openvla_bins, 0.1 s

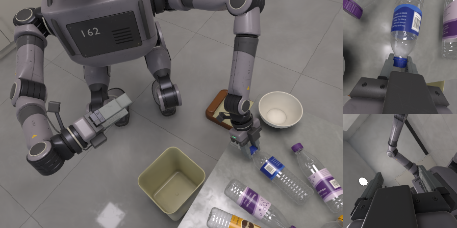R -121 -19 641, 76 -56 33, -25 23 94, 94. L 276 126 883, 38 75 53, -76 58 -28, 32. Camera 1346, -11 -52 -84

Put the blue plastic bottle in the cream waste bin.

128 128 128 128 128 128 255 127 126 124 128 128 128 72
